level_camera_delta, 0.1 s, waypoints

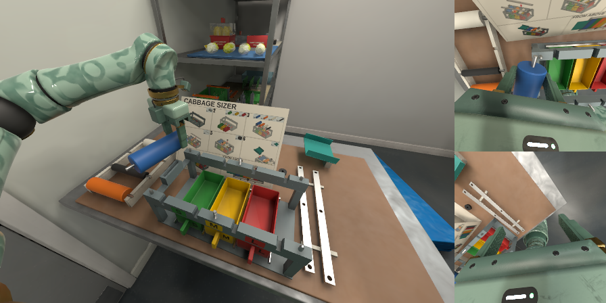R 421 147 137, 0 100 0, 67 0 -74, 110. L -152 260 377, 0 100 1, 80 0 -60, 53. Base. Head 18 39. Camera 460, 0 63 78, 100 0 0

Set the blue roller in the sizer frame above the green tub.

R500500499500499500500 L545501472499472500490 B500500500 E500499
